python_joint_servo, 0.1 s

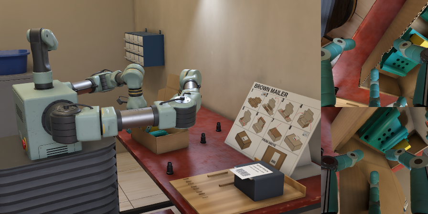R joints 90 19 -78 77 -102 89 102, 565 31 116, -1 53 -85, -32 80 50, 45, tips 0 -30 147, 26 15 147, -27 15 146. L joints 88 29 -74 117 -134 130 102, 420 101 88, 4 -1 -100, 48 88 1, 73, tips 0 45 146, 39 -23 146, -38 -22 146. Torso joints 182. Base. Camera -215 -1323 604, 45 85 -26, 88 -47 -3
right.servo_j([1.570, 0.331, -1.362, 1.343, -1.775, 1.557, 1.782])
right.gripper.move(0.045)
right.move_thumb(0.000, -0.030, 0.147)
right.move_index(0.026, 0.015, 0.147)
right.move_middle(-0.027, 0.015, 0.146)
left.servo_j([1.540, 0.514, -1.296, 2.049, -2.334, 2.267, 1.789])
left.gripper.move(0.073)
left.move_thumb(0.000, 0.045, 0.146)
left.move_index(0.039, -0.023, 0.146)
left.move_middle(-0.038, -0.022, 0.146)
torso.move(0.182)
base.move(0.000, 0.000, 0.000)

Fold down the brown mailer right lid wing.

right.servo_j([1.571, 0.335, -1.361, 1.344, -1.773, 1.561, 1.781])
right.move_index(0.026, 0.015, 0.146)
right.move_middle(-0.028, 0.014, 0.146)
left.servo_j([1.511, 0.512, -1.316, 2.029, -2.333, 2.258, 1.778])
left.gripper.move(0.078)
left.move_thumb(0.000, 0.045, 0.147)
left.move_index(0.038, -0.023, 0.146)
left.move_middle(-0.045, -0.025, 0.148)
